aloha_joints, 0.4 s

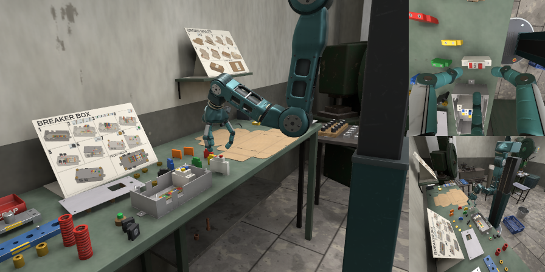R joints -7 -1 123 -23 -89 -149, 408 -1 120, -1 0 -100, -86 51 1, 63, tips 0 -39 152, 35 20 152, -34 20 152. Torso joints 811. Base. Camera -152 810 433, 58 -77 -27, -80 -59 -6
[-0.129, -0.016, 2.142, -0.405, -1.549, -2.596, 0.42, 0.000, -0.039, 0.152, 0.035, 0.020, 0.152, -0.034, 0.020, 0.152, 0.811, 0.000, 0.000, 0.000]

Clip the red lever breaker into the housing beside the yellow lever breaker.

[-0.131, -0.066, 2.021, -0.406, -1.382, -2.531, 0.43, 0.000, -0.039, 0.152, 0.034, 0.020, 0.152, -0.034, 0.019, 0.152, 0.811, 0.000, 0.000, 0.000]
